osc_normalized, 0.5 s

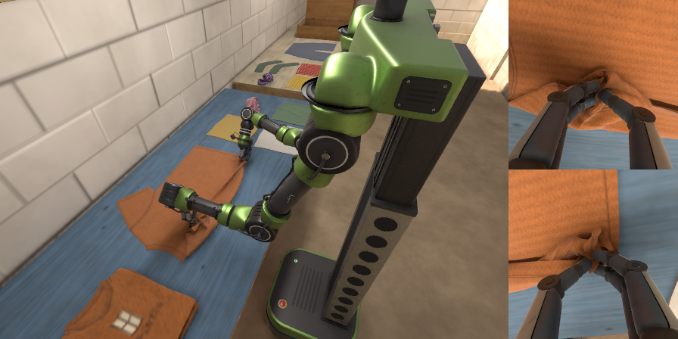R 531 -292 837, 0 0 -100, -8 -100 0, 0, tips 0 -8 145, 12 8 146, -12 5 145. L 575 168 841, 0 0 -100, 9 -100 0, 0, tips 0 14 144, 12 0 146, -12 -1 145. Base. Camera 54 693 1725, 30 -69 -67, -93 -38 -2

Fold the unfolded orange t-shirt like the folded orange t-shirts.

[0.036, -0.006, -0.001, 0.000, 0.000, 0.000, 0.29, 0.000, -0.310, 0.088, 0.000, 0.262, 0.057, 0.000, 0.265, 0.059, 0.060, 0.006, -0.008, 0.000, 0.000, 0.000, 0.35, 0.000, 0.250, 0.075, 0.000, -0.272, 0.063, 0.000, -0.258, 0.061, 0.000, 0.000, 0.000]
